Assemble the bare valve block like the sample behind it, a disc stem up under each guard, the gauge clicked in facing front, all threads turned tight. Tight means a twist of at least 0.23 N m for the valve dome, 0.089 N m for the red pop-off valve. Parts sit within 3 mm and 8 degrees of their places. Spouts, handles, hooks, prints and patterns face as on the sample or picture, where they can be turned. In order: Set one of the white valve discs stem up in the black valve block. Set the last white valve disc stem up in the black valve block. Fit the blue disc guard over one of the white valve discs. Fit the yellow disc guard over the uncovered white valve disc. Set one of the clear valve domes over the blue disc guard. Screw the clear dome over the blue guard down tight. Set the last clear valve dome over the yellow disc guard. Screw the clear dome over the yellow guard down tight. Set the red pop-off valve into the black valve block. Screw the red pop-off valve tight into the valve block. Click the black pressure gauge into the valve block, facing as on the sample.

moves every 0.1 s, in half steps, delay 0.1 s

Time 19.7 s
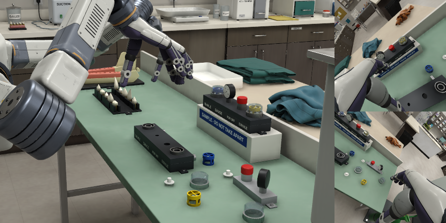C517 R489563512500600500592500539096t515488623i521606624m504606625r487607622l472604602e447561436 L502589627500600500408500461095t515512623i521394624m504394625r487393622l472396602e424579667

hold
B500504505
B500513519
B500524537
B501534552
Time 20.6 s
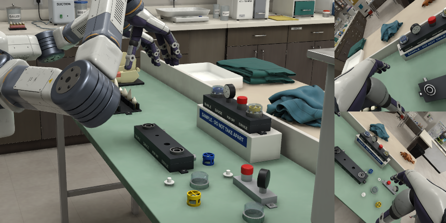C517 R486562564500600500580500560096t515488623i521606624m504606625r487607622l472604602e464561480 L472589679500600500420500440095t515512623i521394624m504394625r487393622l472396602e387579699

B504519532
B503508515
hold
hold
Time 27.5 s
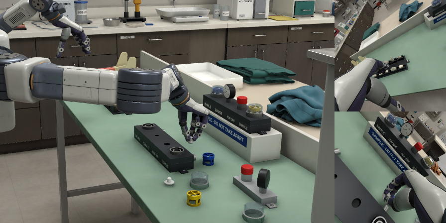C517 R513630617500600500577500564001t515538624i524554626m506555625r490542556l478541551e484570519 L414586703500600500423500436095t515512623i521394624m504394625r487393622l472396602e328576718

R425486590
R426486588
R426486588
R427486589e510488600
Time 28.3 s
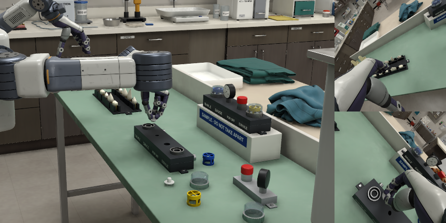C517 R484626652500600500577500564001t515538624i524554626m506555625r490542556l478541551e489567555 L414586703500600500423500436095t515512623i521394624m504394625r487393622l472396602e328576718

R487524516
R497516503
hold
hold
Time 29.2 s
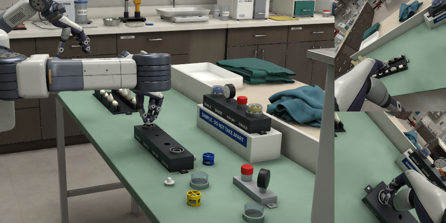C517 R483632654500600500577500564001t515538624i524554626m506555625r490542556l478541551e488570559 L414586703500600500423500436095t515512623i521394624m504394625r487393622l472396602e328576718

R500510500
hold
hold
R500502500t500508497i499495498m500496498
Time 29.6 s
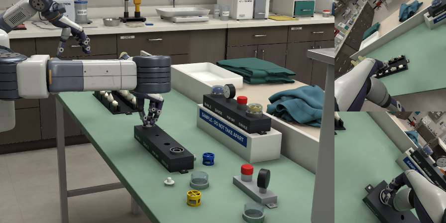C517 R483633654500600500577500564001t515538624i524554626m506555625r490542556l478541551e488571559 L414586703500600500423500436095t515512623i521394624m504394625r487393622l472396602e328576718

R501502503t500503499i500498499m500499499
R503502503t500499500i500501500m500501500
Rt500497500i500504500m500503500
R504500502t500496500i500506500m500505500
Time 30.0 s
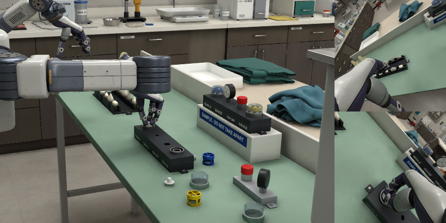C517 R483633654500600500577500564004t515536624i524555625m506556625r490542556l478541551e488571559 L414586703500600500423500436095t515512623i521394624m504394625r487393622l472396602e328576718

R503496499t500491500i501512500m500511500r500500503l500500503
R502480486t500492500i500511500m500508500r500499504l500499503
R502464464t500496500i500505500m500504500r500500505l501498506
R509464432r500499504l501499503
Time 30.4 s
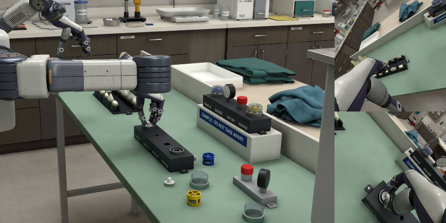C517 R483631653500600500577500564023t515528624i524567625m506566625r490542559l478541554e489569556 L414586703500600500423500436095t515512623i521394624m504394625r487393622l472396602e328576718

R518478406r500500503l500500503
R524494388l500500502
R524504387r500500502
R523510386m501500500
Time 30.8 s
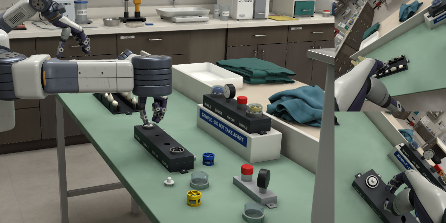C517 R487627633500600500577499564023t515528624i524566625m506566625r490542563l478540558e488568533 L414586703500600500423500436095t515512623i521394624m504394625r487393622l472396602e328576718

R523510386r500500502l500500501
R523508386r500499501
R524508387r500499501
R523510386r500499501l501499501
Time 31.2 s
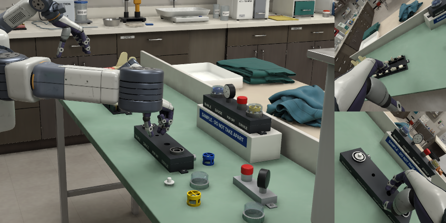C517 R491629610500600501577499564023t515528624i524566625m507566625r490541565l478540559e480570508 L414586703500600500423500436095t515512623i521394624m504394625r487393622l472396602e328576718

R523510386
R523508386
R524508388
R524514393
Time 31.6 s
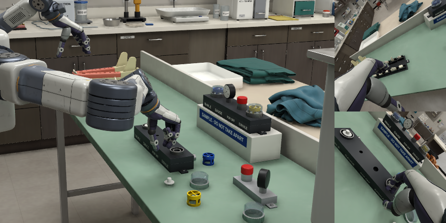C517 R496631586500600500577500564023t515528624i524566625m507566625r490540566l479539560e464572486 L414586703500600500423500436095t515512623i521394624m504394625r487393622l472396602e328576718

R520522402
R515530428e444506459
R509532458e471506481
R503524482e489504495
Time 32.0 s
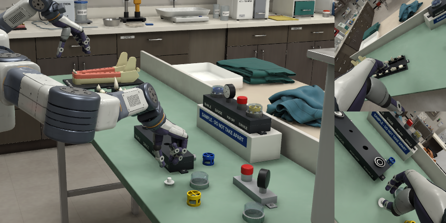C517 R500636569500600500577500564023t515528624i524566625m507566625r490540566l479539560e452572476 L414586703500600500423500436095t515512623i521394624m504394625r487393622l472396602e328576718

Re497500501
hold
hold
hold
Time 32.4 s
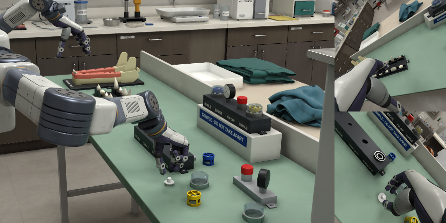C517 R500638568500600500577500564023t515528624i524566625m507566625r490540566l479539560e451572476 L414586703500600500423500436095t515512623i521394624m504394625r487393622l472396602e328576718

R502516501t500505500i500495500m500496500
R502530501
R499534502t500505500i500495500m500496500
R497528501t500504500i500495500m500496500
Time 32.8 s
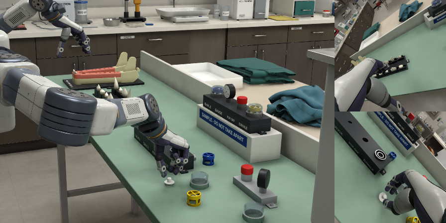C517 R500641568500600500577500564015t515532624i524562625m507562625r490540566l479539560e452572477 L414586703500600500423500436095t515512623i521394624m504394625r487393622l472396602e328576718

R500516500t500504500i500495500m500496500
Rt500504500i500495500m500496500
R500502500t500505500i500495500m500495500
Rt500503500i499495500m500495500
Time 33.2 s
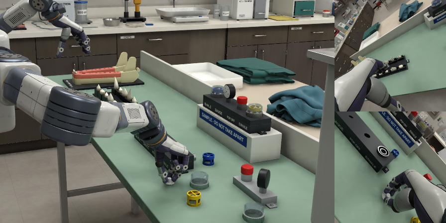C517 R500644568500600500577500564006t515536625i524556626m507558625r490540566l479539560e453572477 L414586703500600500423500436095t515512623i521394624m504394625r487393622l472396602e328576718

Rt500502499i499499499m499500499
R500498500t501507497i499498498m499499498r500500499l500500499
R502482505t501512496i499496498m499497498r500500497l500500497
R504462517t501508498i499496499m500497499l501500497
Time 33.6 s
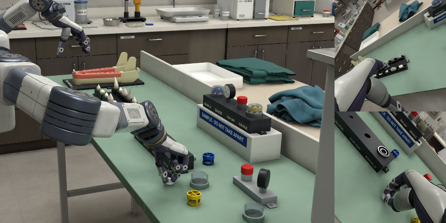C517 R500644568500600500577500564003t515538624i524555625m506557625r490540565l479539559e453572477 L414586703500600500423500436095t515512623i521394624m504394625r487393622l472396602e328576718

R506448542r500500497
R512442568r500500497l501501497
R517444592
R518452601r500500497l500500498e581490576
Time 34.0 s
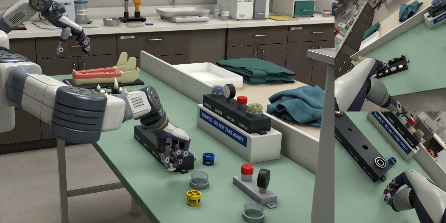C517 R502633578500600500577500564003t515538624i524555626m506557625r490540561l479539555e462572484 L414586703500600500423500436095t515512623i521394624m504394625r487393622l472396602e328576718

R518462601r500500497l500500498e577482585 Le497496501
R514476589
R510500559
R505518530r499501499l500501499
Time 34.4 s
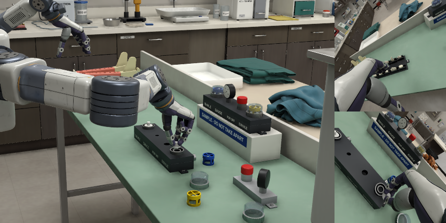C517 R505627597500600500577500564003t515538624i524555626m506557625r491540558l479540553e475569500 L414586703500600500423500436095t515512623i521394624m504394625r487393622l472396602e328576718

R502520510
R501508503500500500500
Rt500506498r500501499l500501499
hold
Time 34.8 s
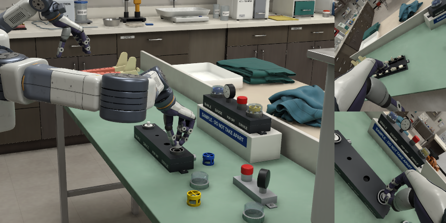C517 R506630599500600500577500564003t515538624i524555626m506557625r490541558l479541552e476570501 L414586703500600500423500436095t515512623i521394624m504394625r487393622l472396602e328576718

hold
R499506502r500502499
R499514502
R499518502
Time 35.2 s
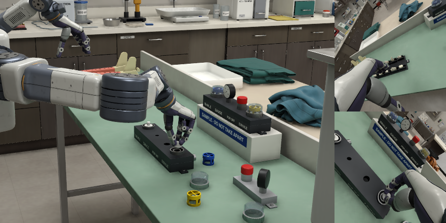C517 R506630599500600500577500564003t514538624i524555626m506557625r490543556l478541551e476570502 L414586703500600500423500436095t515512623i521394624m504394625r487393622l472396602e328576718

R499516502
R500510500
hold
hold
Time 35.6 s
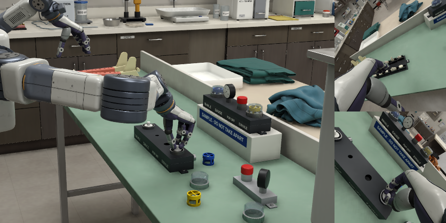C517 R506633600500600500577500564003t514538624i524555626m506557625r490543556l478541551e476570502 L414586703500600500423500436095t515512623i521394624m504394625r487393622l472396602e328576718

R500500500
hold
Rt501503499i500498499m500498499
R502502501t500501500i500499500m500499500
Rt500498500i500502500m500502500
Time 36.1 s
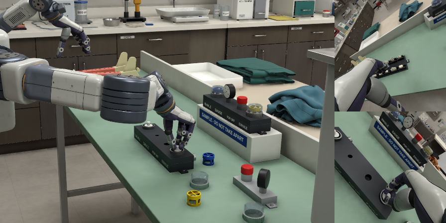C517 R506633600500600500577500564003t514537624i524555625m506557625r490543556l478541551e476571502 L414586703500600500423500436095t515512623i521394624m504394625r487393622l472396602e328576718

R503502503t500496500i500505500m500505500
R503500503t500490500i501513500m500512500r500499502l500499502
Rt501476499i500525499m500522500r500500504l500499504
R506488501500498500500t501481500i500525499m500517501r500499504l500499503
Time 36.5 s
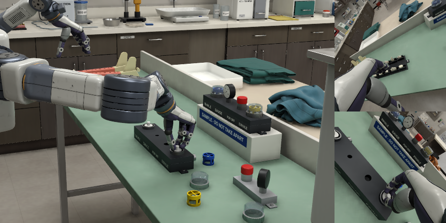C517 R506633600500600500577500564019t514530624i524564625m506566625r490542557l478541553e477571503 L414586703500600500423500436095t515512623i521394624m504394625r487393622l472396602e328576718

R513468501500496500500i499513499m500509500l501498503
R537462505500494500500t500497500i499502500r500497504l501498503
R570480515500492500500i500497501r500498504
R591506521500490500500r500499504
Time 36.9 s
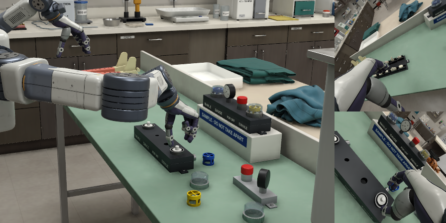C517 R511628601500600500575500567051t515514624i524581625m506579625r490540563l479538557e478569504 L414586703500600500423500436095t515512623i521394624m504394625r487393622l472396602e328576718

R595528521500490500500l500500501
R578540516500492500500l500500501
R548542510r500500501
R522532505501498498500l500501501
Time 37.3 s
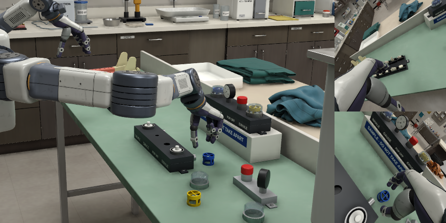C517 R528633605499600500570501571050t515514624i524579625m506579625r490540565l479538558e482571512 L414586703500600500423500436095t515512623i521394624m504394625r487393622l472396602e328576718

R508518501
hold
hold
hold
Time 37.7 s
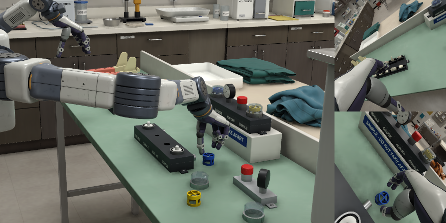C517 R530637605500600500570500571050t515514624i524579625m506579625r490540566l478539559e482572513 L414586703500600500423500436095t515512623i521394624m504394625r487393622l472396602e328576718

R498512499t500505500i500495500m500495500
R498526499
R500530500t500505500i500495500m500495500e505500509
R500524500t500504500i500495500m500495500e503498508
